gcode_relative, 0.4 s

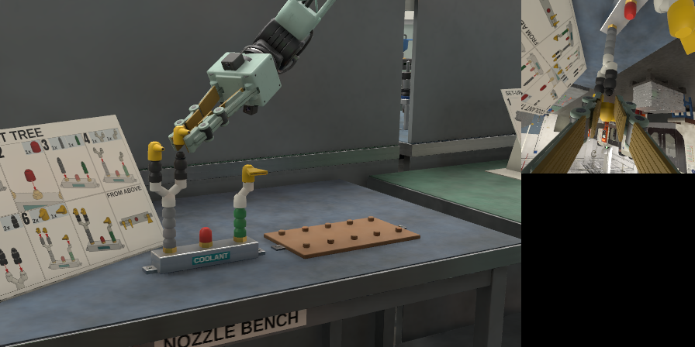R 508 947 1049, -37 79 -49, -91 -42 0, 24. Base. Camera -731 1467 1263, 86 -47 -21, -48 -88 1

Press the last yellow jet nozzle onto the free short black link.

G91 G1 X1.5 Y1.4 Z-15.3 A0.1 B-0.4 C0.5 S0.0
